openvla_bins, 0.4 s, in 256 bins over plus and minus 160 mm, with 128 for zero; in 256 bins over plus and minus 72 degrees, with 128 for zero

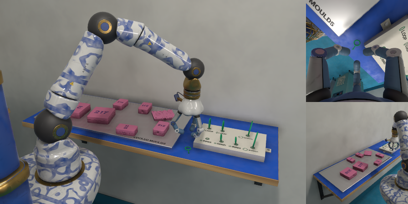R 136 119 1052, -1 92 39, 100 1 1, 34, tips 0 -26 133, 21 12 133, -21 12 133. Base. Camera 584, 0 -92 -40

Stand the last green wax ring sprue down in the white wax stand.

128 134 130 127 186 153 58 128 131 127 128 128 127 128 129 128 128 128 128
